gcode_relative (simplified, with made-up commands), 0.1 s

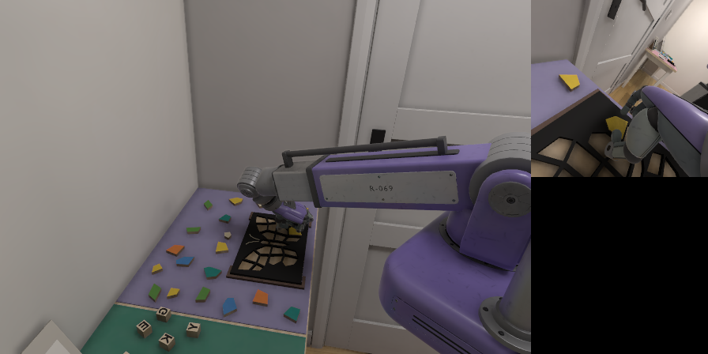R 518 6 21, 6 -15 -99, -63 -77 8, 12, tips 17 25 104, 17 71 105, 7 32 71, -8 29 66, -17 31 57. Base. Camera -56 634 650, 66 -58 -47, -65 -76 2

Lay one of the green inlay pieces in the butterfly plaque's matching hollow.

G91 G1 X6.7 Y1.5 Z5.2 A0.0 B0.0 C3.0 S18.5
M100 (middle) 0.0 1.1 1.2
M100 (little) -0.2 -0.1 5.6
